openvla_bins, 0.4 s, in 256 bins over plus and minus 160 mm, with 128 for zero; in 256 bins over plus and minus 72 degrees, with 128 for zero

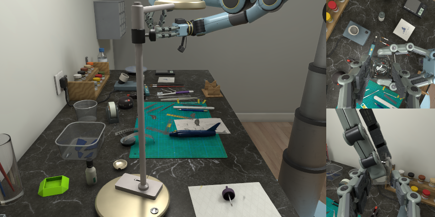R -34 -331 1146, -89 21 -40, -45 -42 79, 35. L -34 -351 1131, -15 67 72, 90 -22 38, 35. Camera 437, 0 -92 -40

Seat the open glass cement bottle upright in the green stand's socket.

128 129 128 128 128 128 143 128 128 128 128 128 128 0
